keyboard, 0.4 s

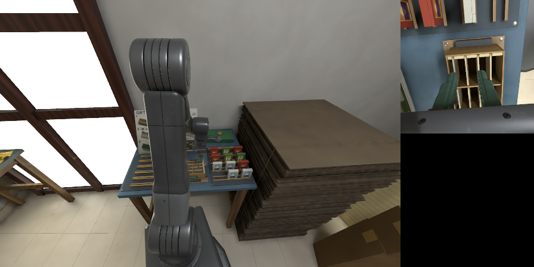R 2 586 501, -1 100 0, 7 1 -100, 29. Base. Camera 1530, 0 63 77, 100 0 0

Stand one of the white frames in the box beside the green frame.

> d79 f12 s2
